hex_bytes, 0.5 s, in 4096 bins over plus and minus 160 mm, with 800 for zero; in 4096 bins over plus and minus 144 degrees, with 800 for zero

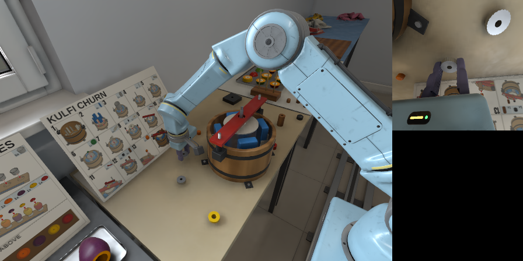R -83 524 522, 0 100 -1, -53 -1 -84, 28. Base. Camera 564, -4 62 78, 100 6 0

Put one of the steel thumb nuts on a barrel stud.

8BC8183358038025C7FF0800800800
